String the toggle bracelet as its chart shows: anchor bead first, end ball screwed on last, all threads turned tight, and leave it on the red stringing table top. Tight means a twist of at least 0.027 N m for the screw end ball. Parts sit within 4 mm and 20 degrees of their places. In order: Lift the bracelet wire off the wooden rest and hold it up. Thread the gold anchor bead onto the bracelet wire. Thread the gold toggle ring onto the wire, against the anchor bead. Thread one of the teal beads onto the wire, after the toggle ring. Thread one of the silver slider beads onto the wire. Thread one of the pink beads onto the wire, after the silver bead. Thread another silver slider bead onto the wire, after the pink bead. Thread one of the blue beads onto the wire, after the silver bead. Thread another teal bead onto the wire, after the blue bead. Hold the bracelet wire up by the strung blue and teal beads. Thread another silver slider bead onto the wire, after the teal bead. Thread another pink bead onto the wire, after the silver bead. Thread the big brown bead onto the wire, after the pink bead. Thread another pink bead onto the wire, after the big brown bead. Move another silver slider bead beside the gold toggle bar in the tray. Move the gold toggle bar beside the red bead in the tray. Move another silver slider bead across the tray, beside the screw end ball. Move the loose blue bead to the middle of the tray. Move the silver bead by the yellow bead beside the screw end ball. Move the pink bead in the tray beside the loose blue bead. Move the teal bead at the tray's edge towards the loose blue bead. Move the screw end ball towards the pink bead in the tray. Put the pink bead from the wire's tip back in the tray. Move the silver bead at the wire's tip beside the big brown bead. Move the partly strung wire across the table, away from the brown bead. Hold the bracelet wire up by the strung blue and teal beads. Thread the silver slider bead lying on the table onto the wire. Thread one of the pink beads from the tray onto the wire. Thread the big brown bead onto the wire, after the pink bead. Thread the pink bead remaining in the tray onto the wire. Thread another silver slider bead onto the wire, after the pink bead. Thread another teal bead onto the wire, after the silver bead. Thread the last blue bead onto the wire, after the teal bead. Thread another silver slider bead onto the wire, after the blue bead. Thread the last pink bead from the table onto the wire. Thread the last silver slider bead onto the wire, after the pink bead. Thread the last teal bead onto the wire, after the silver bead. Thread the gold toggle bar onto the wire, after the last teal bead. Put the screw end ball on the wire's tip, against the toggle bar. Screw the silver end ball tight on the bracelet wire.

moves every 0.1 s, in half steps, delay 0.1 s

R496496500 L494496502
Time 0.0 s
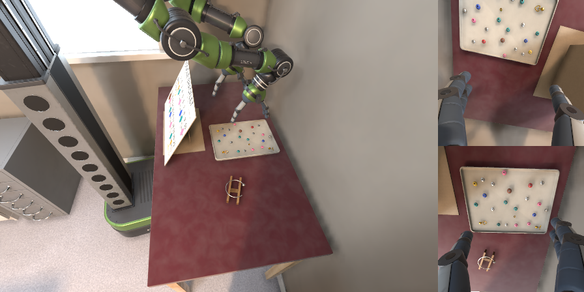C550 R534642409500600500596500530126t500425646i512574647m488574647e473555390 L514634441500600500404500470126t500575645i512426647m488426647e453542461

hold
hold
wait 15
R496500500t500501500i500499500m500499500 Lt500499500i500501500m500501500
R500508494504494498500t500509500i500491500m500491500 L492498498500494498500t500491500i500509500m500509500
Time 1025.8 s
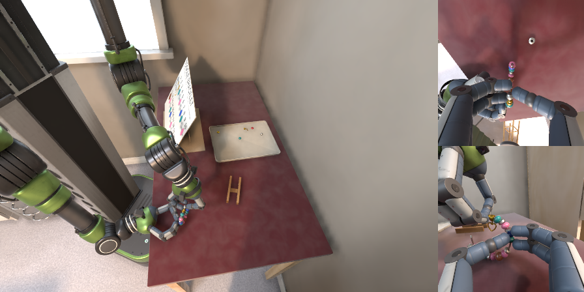C550 R470671309599490488489501401002t500490629i512508629m488508629e382598314 L475666320489599488595507470002t500510629i512493630m488489631e423597407

Ri500499500
hold
Rm500499500
hold
Ri500499500m500499500
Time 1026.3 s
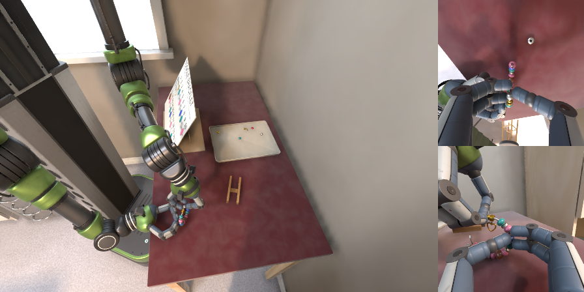C550 R470671309599493485485501401000t500491628i512508629m488508630e377598317 L475666320492599487595504470002t500510629i512493630m488489631e422597408

Rt500501500
R494498502
R490500503
R485500504t500498500i500502500m500501500 L500498503498500501500
R485500504t500494501i500505501m500505501 L500500503497500503500
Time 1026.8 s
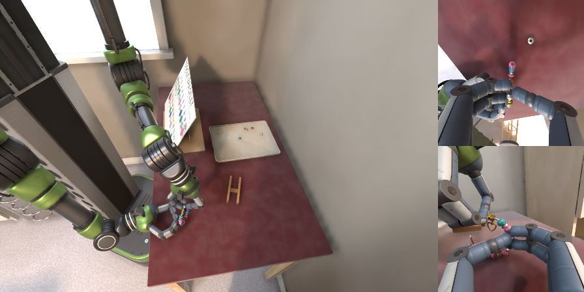C550 R470671309599493485485501401000t500492628i512507629m488507630e377598317 L475666320492599487595504470002t500510629i512493630m488489631e422597408

R487500506501502502500t500488501i500512501m500512501 L501500504494500502500
R491502505505506503500 L502500506493500503500
R496504508509510505500 L502500509489500506500
R500504510513514507500 L503500510488500507500
R503506513515516509500 L503500510488498507500
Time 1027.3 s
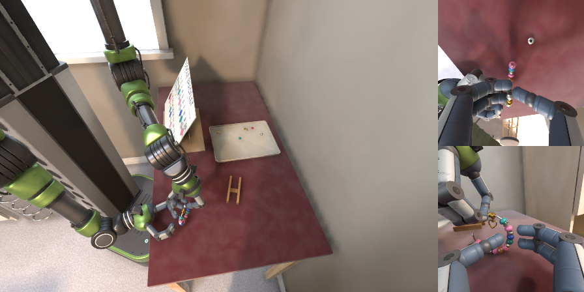C550 R468671309598495483483503402020t500481629i512518630m488518631e374598318 L475666321490598483595505470002t500510629i512493630m488489631e422597410

R503506513516518510500 L505500509488498507500
R503508513516518510500 L505500509488498507500
R503506513516518510500 L503500507489500506500
R502506512512514508500 L502500509491500505500
R500504510509510505500
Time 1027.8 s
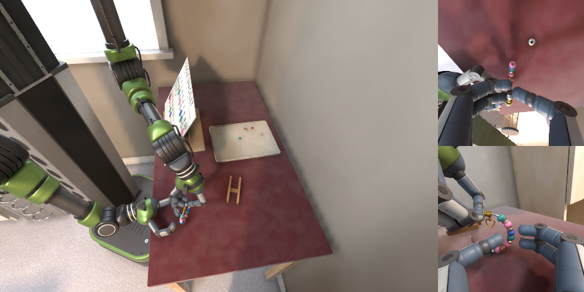C550 R469673311596503472471512405022t500480629i512519631m488519631e370597318 L476666322485596475595507470002t500510629i512493630m488489631e421597412

R499502506505506503500
hold
hold
hold
hold
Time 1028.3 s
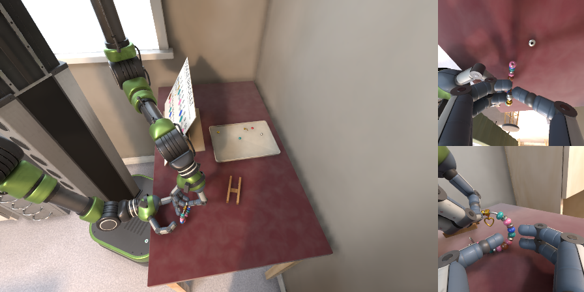C550 R469674312594507467467515407022t500480629i512519631m488519631e368597317 L476666323484595473595508470002t500510629i512493630m488489631e421597413

R501500502
R504500499502502499500
R509500498
R512500498
R514500499502502499500
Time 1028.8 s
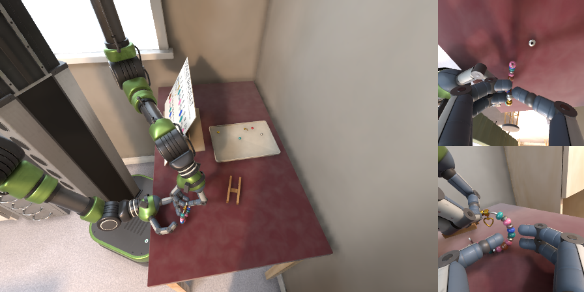C550 R469674312594508467466515407022t500480629i512519631m488519631e369597317 L476666323484595473595508470002t500510629i512493630m488489631e421598413

R513500497502504499500
R512502498
R509500498502502499500
R507500499502502499500
hold
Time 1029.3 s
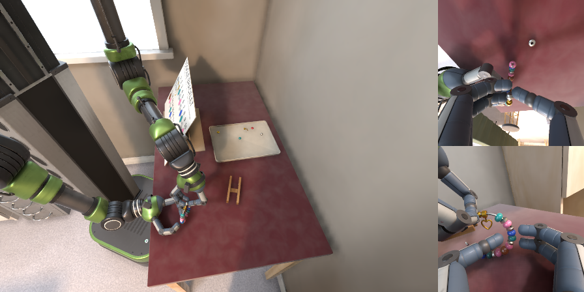C550 R472674311593507465465516408022t500480629i512519631m488519631e372598317 L476666323484595473595508470002t500510629i512493630m488489631e421598413

hold
hold
hold
R500500500
hold
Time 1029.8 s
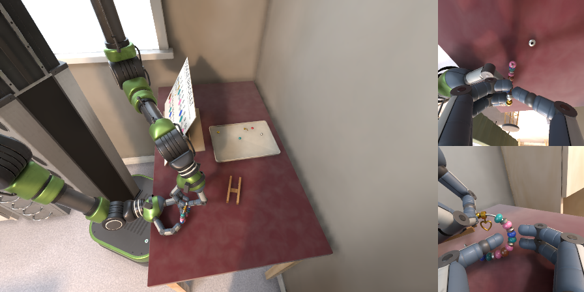C550 R473674311593507465464517408022t500480629i512519631m488519631e373598317 L476666323484595473595508470002t500510629i512493630m488489631e421598413

hold
hold
hold
Rt500505500i500495500m500495500
hold
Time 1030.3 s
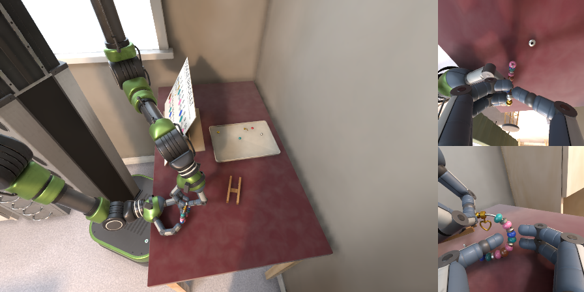C550 R473675311593507465464517408022t500480629i512519631m488519631e373598317 L476666323484595473595508470002t500510629i512493630m488489631e421598413

Rt500505500i500495500m500495500
Rt500505500i500495500m500495500
Rt500505500i500495500m500495500
Rt500505500i500495500m500495500
Rt500499500i500498500m500500499
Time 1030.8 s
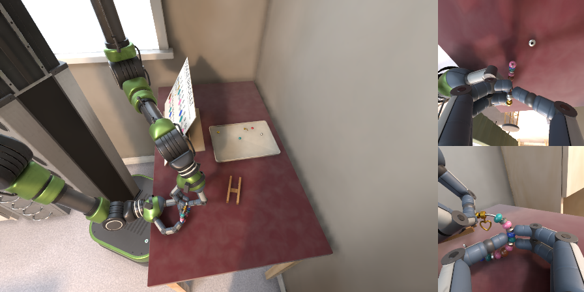C550 R473675311593507465464517408008t500487629i512512631m488512631e373598317 L476666323484595473595508470002t500510629i512493630m488489631e421598413

Rt500502498i500499498m500498498
Rt500504496i500497497m500496497
Rt500507496i500496497
Rm500495498
Rt500504498
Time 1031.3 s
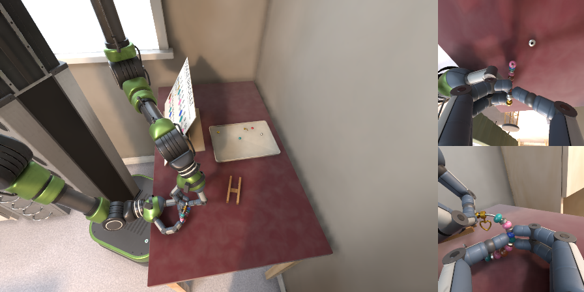C550 R473675311593507465464517408006t500489628i512511630m488511630e373598317 L476666323484595473595508470002t500510629i512493630m488489631e421598413

Rt500503499
Rm500495497
hold
hold
hold
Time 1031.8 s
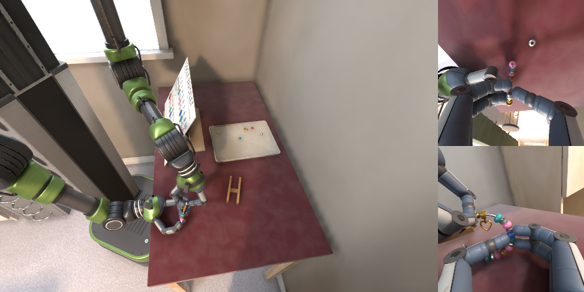C550 R473675311593507465464517408005t500490628i512511630m488512631e373598317 L476666323484595473595508470002t500510629i512493630m488489631e421598413

L499498498504500499500
L497498497509500498500
L496496495515502496500
L498496494518502493500
L496496495521502494500
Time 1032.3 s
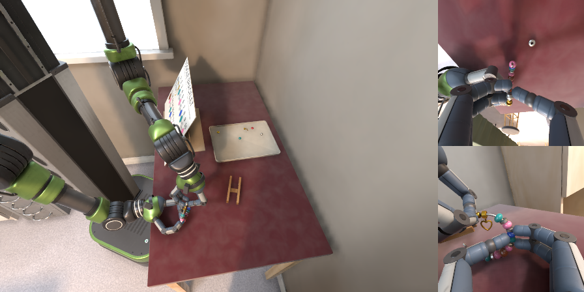C550 R473675311593507465464517408005t500490628i512511630m488512631e373598317 L476666322485596477595508470002t500510629i512493630m488489631e421597412

L496496495521500494500
L498496494519500495500
L496498495516500495500
L497498497512502496500
hold
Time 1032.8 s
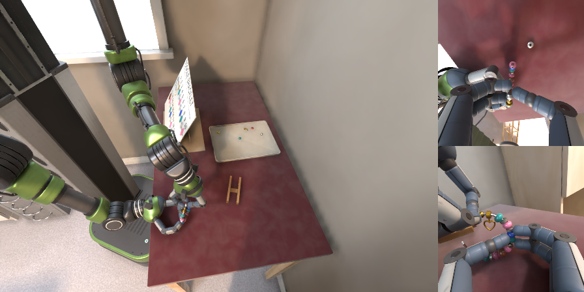C550 R473675311593507465464517408005t500490628i512511630m488512631e374598317 L476666321488599489595508471002t500510629i512493630m488489631e423597407

hold
Rt500502499i500495497m500494496 L498498501502500499500
hold
hold
hold
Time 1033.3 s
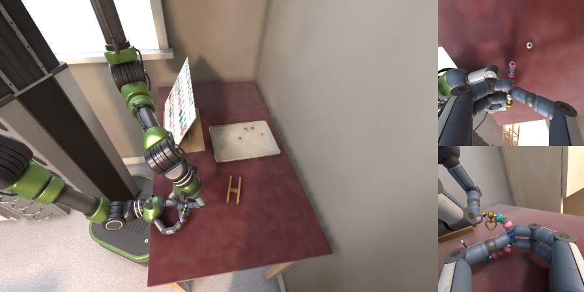C550 R473675311593507465464517408005t500489628i512511630m488511631e374598317 L476666321490599492595508470002t500510629i512493630m488489631e424596406

L498500501503500500500
L497500500506500498500
L497500497510500497500
L496498495515500496500
L498498494516500495500
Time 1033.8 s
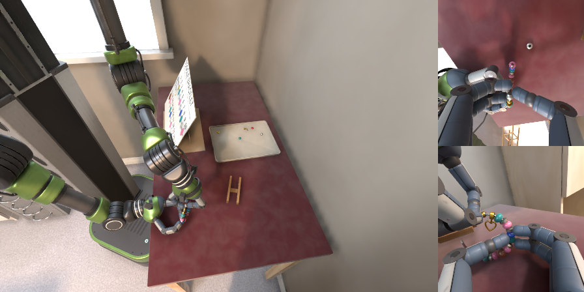C550 R473675311593507465464517408005t500489628i512511630m488511631e374598317 L476666321490599495595508471002t500510629i512493630m488489631e424596405

L498498494521500494500
L498498494521502494500
L496496495521502494500
L496498495516502495500
Rt500501501i500497499m500496497 L497498497512500496500
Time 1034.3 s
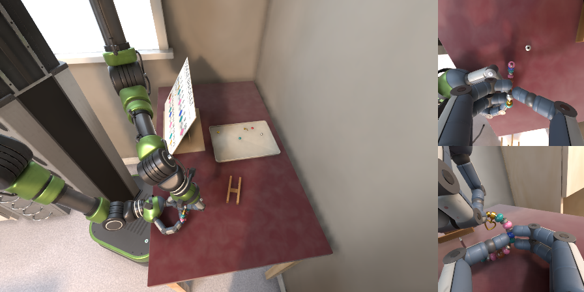C550 R473675311593507465464517408005t500489628i512510630m488511630e374598317 L476666320493600506595508471002t500510629i512493630m488489631e426595399

L497498500
hold
Rt500502499
hold
hold
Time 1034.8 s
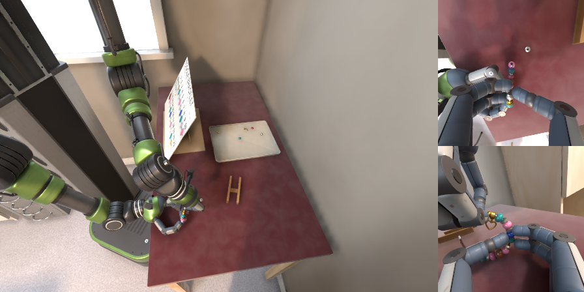C550 R473675311593507465464517408006t500488630i512510630m488511630e373598317 L475665320496599512596508472002t500510629i512493630m488489631e427594396

R500498503
R501498504 L500500503502500499500
L500500503503500500500
R501498507 L499500506504500499500
R502498509 L501498507506500498500
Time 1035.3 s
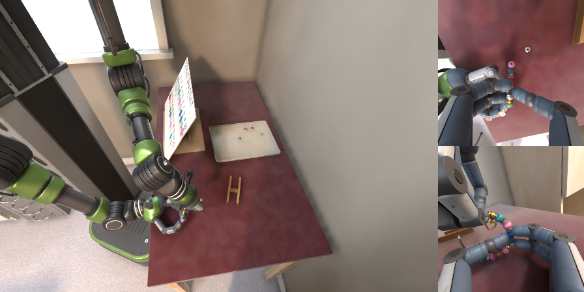C550 R473675311593507465464517408005t500488629i512510630m488511630e373598317 L475665320496599513596508472002t500510629i512493630m488489631e427594396

R502498512 L500498510506500498500
R502498512 L499498508506500498500
R500500510 L499498508506500498500
R500500510
Rt500503499m500496498 L499500506504500499500
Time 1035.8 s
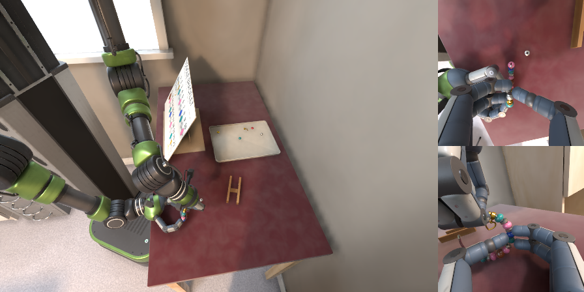C550 R473674312593507465464517408005t500488629i512510630m488511630e374598316 L476665321497599517596508472002t500510629i512493630m488489631e427594395

R501498504
hold
hold
hold
L498496501
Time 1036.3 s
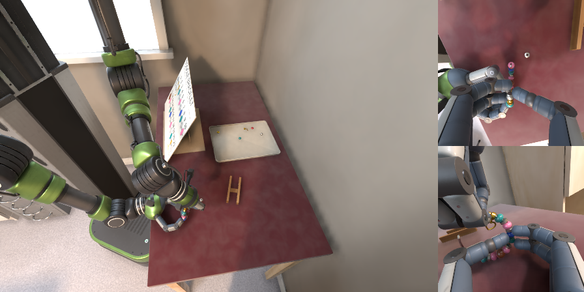C550 R474675313593507465464517408005t500489629i512510630m488511630e374598316 L476665322497598519596508472002t500510629i512493630m488489631e427594395

R498496501
R498496501500498500500
R497496500 L498496501498502501500
R496496498497494500500 L497496500496500501500
R496496495494492499500 L497498497
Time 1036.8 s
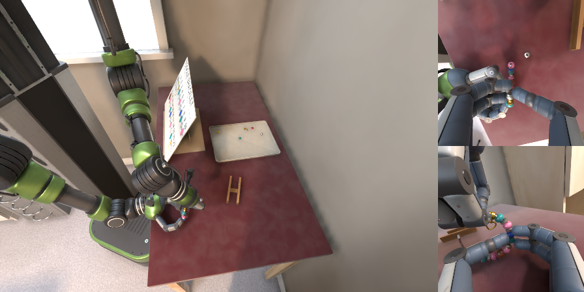C550 R474674313594507465465517408005t500489629i512510630m488511630e373598316 L476665322497598519596508472002t500510629i512493630m488489631e427594395

R495496494494490499500 L496498495493500501500
R495496491492488499500 L496498495493500501500
R495496491492486499500 L496498495491500502500
R494496489492486499500 L495498494491500502500
R494496492493486501500 L495498494491500502500
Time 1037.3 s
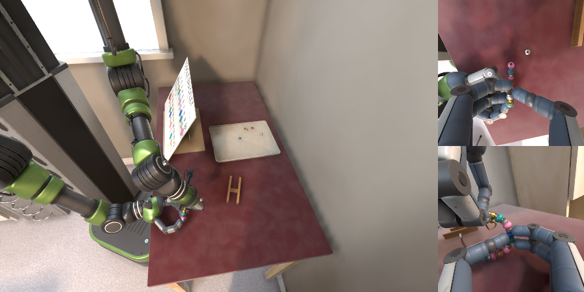C550 R473674312596505471471514405005t500489629i512510630m488511630e373598317 L475665321496599515596508472002t500510629i512493630m488489631e427594396

R494496492493486501500 L493498495491500502500
R494496492493486501500 L493498495491500502500
R495496491493488501500
R497498493496490501500 L496500498494500502500
R497498497496494501500 L497500500
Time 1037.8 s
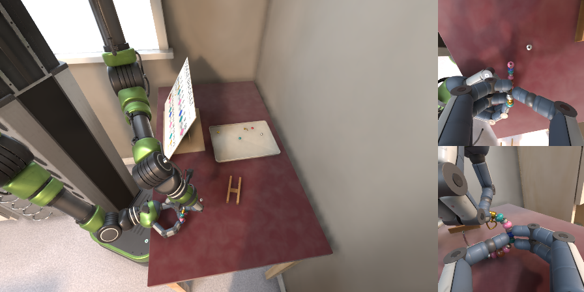C550 R472673310598504480480509403005t500489629i512510630m488511630e373598318 L474665319495599509596508471002t500510629i512493630m488489631e426595397

Rt500503498 L497500500
hold
R498500501
hold
hold
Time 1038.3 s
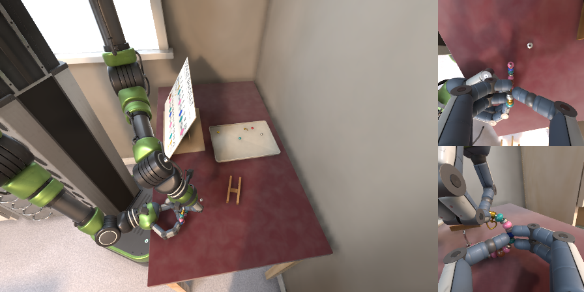C550 R472673310598504482482507402003t500490628i512510630m488510630e373598319 L474665319494600508595508471002t500510629i512493630m488489631e426595398

Rm500499501
Rt500501500i500499500m500500501
R498498501t500498500i500502500m500503501
Rt500492501i500507501m500508501
Rt500489502i500510501m500511501
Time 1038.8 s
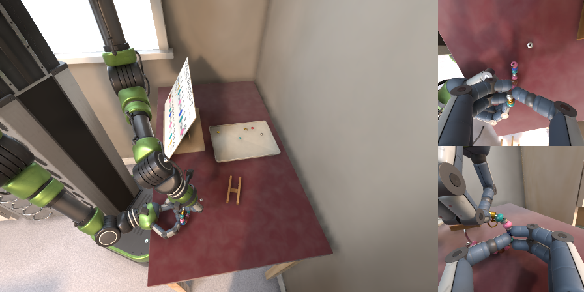C550 R472673309598504482482507402000t500491628i512508629m488508629e373598318 L474665319494600508595508471002t500510629i512493630m488489631e426595398

Rt500490502i500509501
hold
hold
hold
hold
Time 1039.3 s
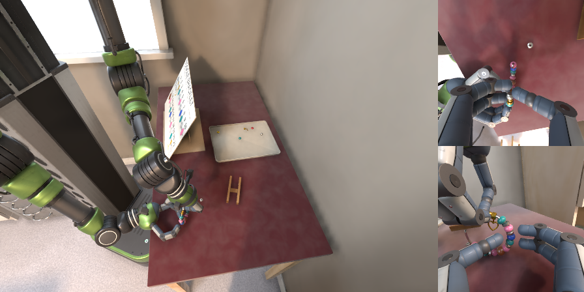C550 R472673309598504482482507402022t500480630i512519631m488518630e373598319 L474665319494600508595508471002t500510629i512493630m488489631e426595398

hold
R494498502
R490498503 L498496501
R483498504
R478498505500498500500
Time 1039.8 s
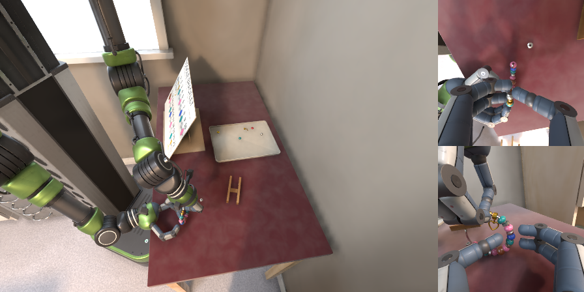C550 R471673310598504482482507402022t500479630i512519631m488519630e372598319 L474665319494600508595508471002t500510629i512493630m488489631e426595398

R478498502 L497496500
R482498499500496500500 L497498497
R487500493502492499500 L497498493500498503500
R490500488502490499500 L496498488
R493500482503488500500 L495498484501496504500
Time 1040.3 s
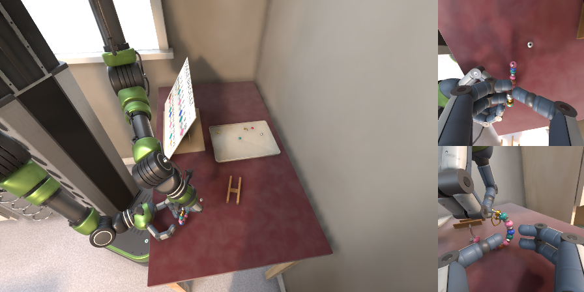C550 R468673310599505484483507402022t500479630i512519631m488519630e370597320 L474665318494600508595508471002t500510629i512493630m488489631e426594397

R492500481503486500500 L494498479502496506500
R492500481503486500500 L492498481502496506500
R492500481503486500500 L492498481502496506500t500499500m500504498
R493500485503488500500 L493498485501498504500m500505497
R496500488 L494500489t500498499i500500499
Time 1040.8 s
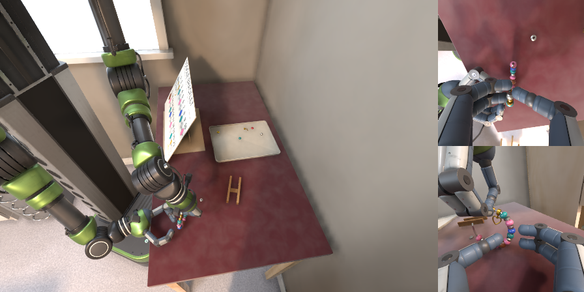C550 R467673306600505493493509401022t500479630i512519631m488519630e375598319 L473665315490599509596512474002t500510629i512493630m488489631e428593393

R498500494500494500500 L496502495500500503500t500497498i500501499
L499504498t500496498
R498498501 L500502503494498502500
R499498506500500500500 L501500507491498502500m500505497
R501498507 L501500514484498503500
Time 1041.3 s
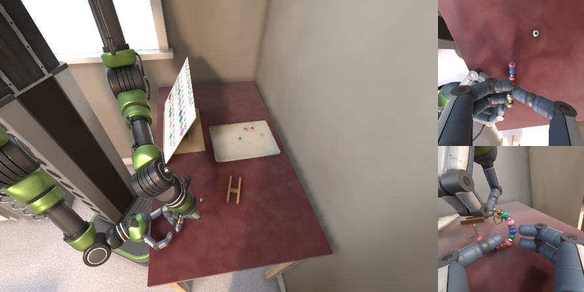C550 R466673305600505497497510401022t500479630i512519631m488519630e377598317 L472665313488599509596514474001t500510629i512494629m488489631e429592391

R500498510 L502500519478498505500
R502498512 L502500522474498506500
R500498513 L502500522472498507500
R502498512 L502500519475498504500
L503500516480500503500
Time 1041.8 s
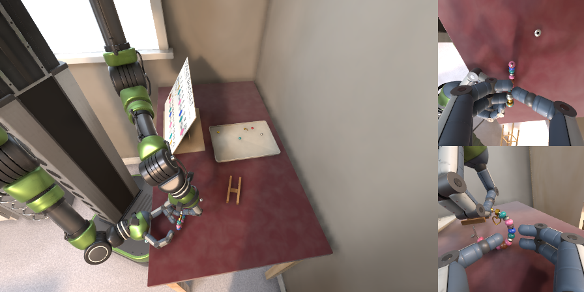C550 R467673306600505497497510401022t500479630i512519631m488519630e377598318 L473666315485599495596513474001t500510629i512494629m488489631e426595399

R499500506
hold
hold
hold
R500498503 L498498504497498500500
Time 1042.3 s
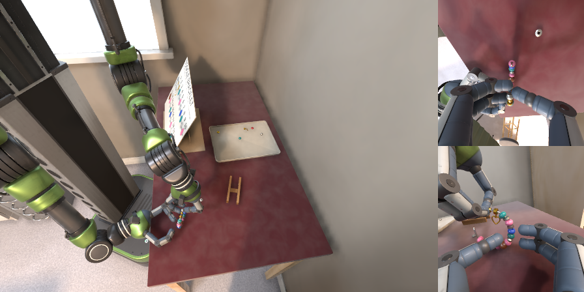C550 R467673307600505497497510401022t500479630i512519631m488519630e376598318 L473666317484598487595512473001t500510629i512494629m488489631e425596404

R499498506 L498498507493498501500
R499498508 L499500511488498502500
R499498508503500500500 L500500513486498501500
R500498510 L500500516483498501500
R500500510 L501502517482498499500
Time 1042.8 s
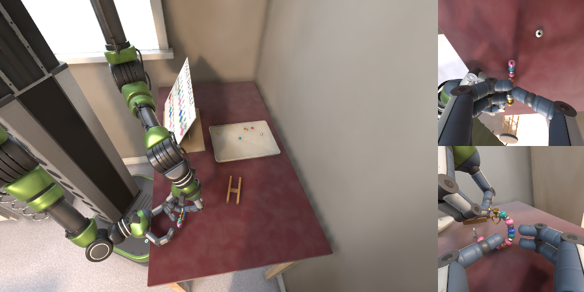C550 R467673308600505497497510401022t500479630i512519631m488519630e376598318 L473666318483597482596512473001t500510629i512494629m488489631e424597407

R500500510503498500500 L500500516483500501500
R499500508 L500500513487500500500
hold
hold
hold
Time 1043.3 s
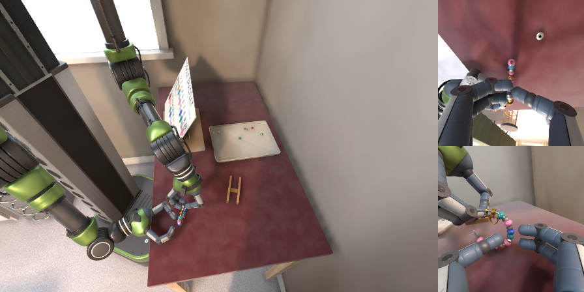C550 R467673309600505498497512401022t500479630i512519631m488519630e376598318 L473666320483595473596509473001t500510629i512494629m488489631e421597412

hold
R503502503501502502500
R504504505503504503500
R509506505504506505500
R512504503
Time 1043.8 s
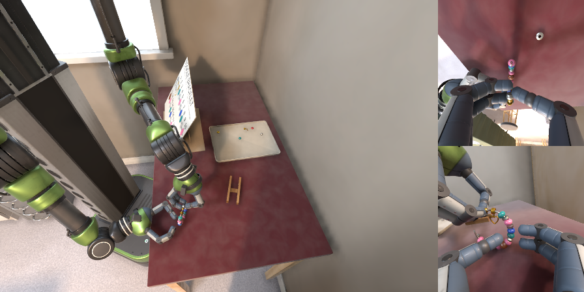C550 R467674309600506497497513401022t500479630i512519631m488519630e376598318 L474666320483595472596509473001t500510629i512494629m488489631e421597413

R515504503503504503500
R514502502
R512502503501502502500
R508500501
hold
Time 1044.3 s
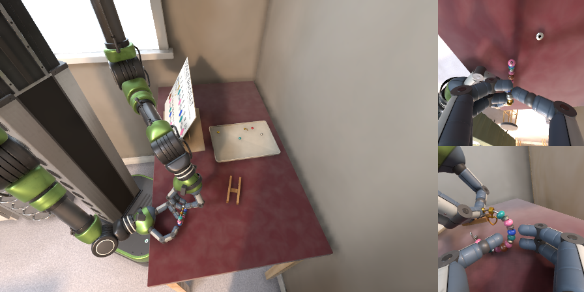C550 R470675309600508495494514401022t500479630i512519631m488519630e377598317 L474666320483595472596509473001t500510629i512494629m488489631e421597413

hold
hold
R504498502
R506498501
hold
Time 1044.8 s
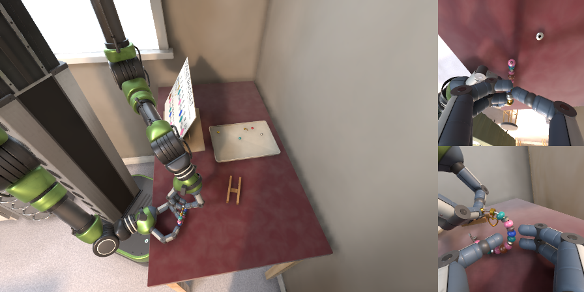C550 R471675309600508495494514401022t500479630i512519631m488519630e377598317 L474666320483595472596509473001t500510629i512494629m488489631e421597413

hold
hold
Rt500505500i500495500m500495500
hold
Rt500505500i500495500m500495500
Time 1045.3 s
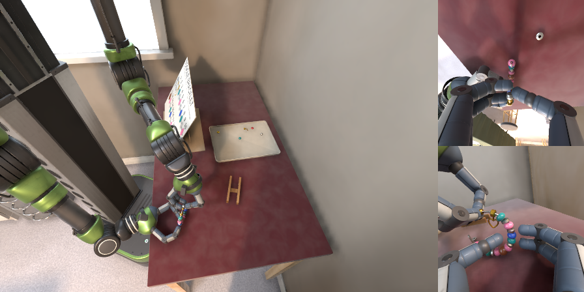C550 R472675309600508495494514401021t500480630i512518631m488518630e378598317 L474666320483595472596509473001t500510629i512494629m488489631e421597413

Rt500505500i500495500m500495500
Rt500505500i500495500m500495500
Rt500505500i500495500m500495500
Rt500501499i500499499m500500499
Rt500503497i500498498m500499498
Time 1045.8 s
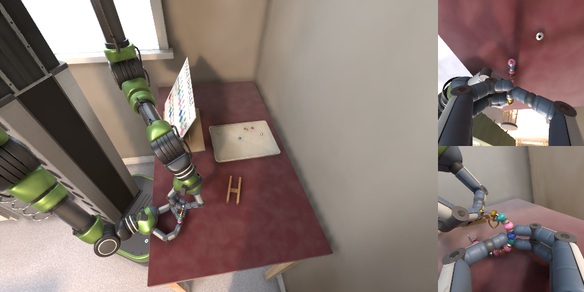C550 R472675309600508495494514401008t500487630i512512631m488511631e378598317 L474666320483595472596509473001t500510629i512494629m488489631e421597413

Rt500505496i500497497m500497497
Rt500506496i500496498m500495498
Ri500496498
hold
hold
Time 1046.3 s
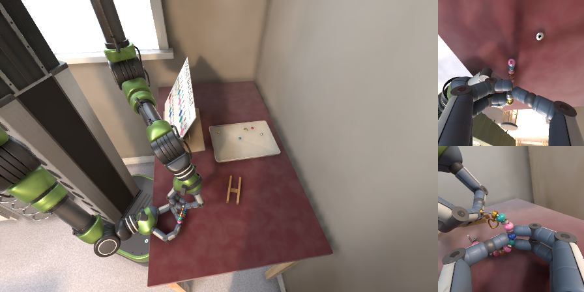C550 R472675309600508495494514401006t500488628i512512630m488511630e378598317 L473666320483595472596509473001t500510629i512494629m488489631e421597413

hold
Rt500503499i500497499m500496498
Rm500497498
Rt500502499i500498499
Rt500502499
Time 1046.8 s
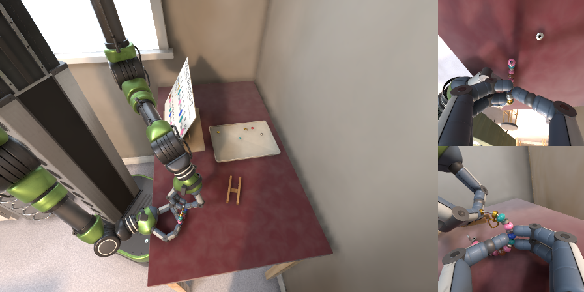C550 R472675309600508495494514401006t500488628i512511630m488511630e378598317 L474666320483595472596509473001t500510629i512494629m488489631e421597413

Rm500498499
hold
Rt500502500i500499500
hold
hold
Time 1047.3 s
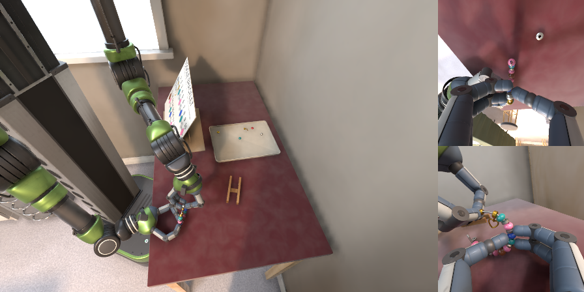C550 R472675309600508495494514401006t500488629i512511630m488511630e378598317 L474666320483595472596509473001t500510629i512494629m488489631e421597413

Rt500502499 L498498501502500499500
L497498500504500499500
L496498498510500497500
Rt500501499 L497498497513502497500
L497498497515502496500
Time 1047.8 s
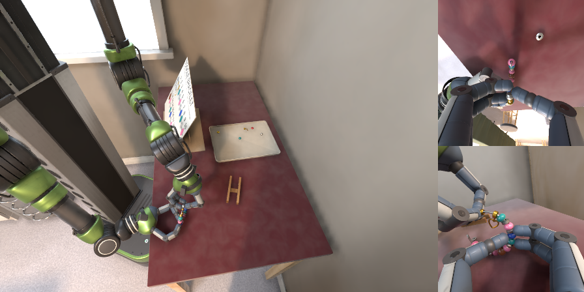C550 R472675309600508495494514401007t500488629i512512630m488511630e378598317 L473666320484595474596509473001t500510629i512494629m488489631e421597412

L497498497513502497500
hold
hold
R500498503
hold
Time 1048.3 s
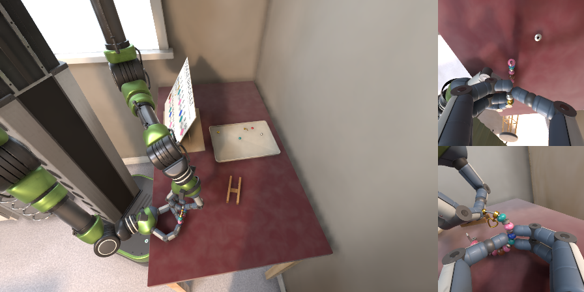C550 R472675309600508495494514401007t500487629i512512630m488511630e378598317 L473666319485597481596509473001t500509629i512494629m488489631e422597409

hold
hold
Rt500501500i500499500m500499500
Rt500500501i500499500m500499500
Rt500498500i500502500m500502500
